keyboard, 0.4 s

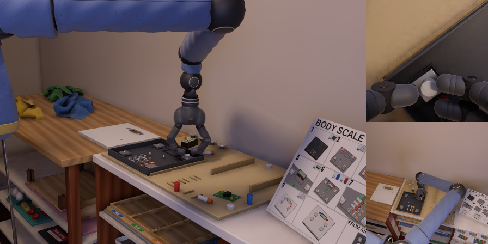R 28 548 1621, -2 100 -1, -100 -2 4, 18, tips 0 -21 158, 15 19 160, -15 20 160. Base. Camera 588, 0 26 97, 100 -2 0

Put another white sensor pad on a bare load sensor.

> d68 r20 s13 i2 e17 j1 z2 index 0 2 0 middle 0 1 0
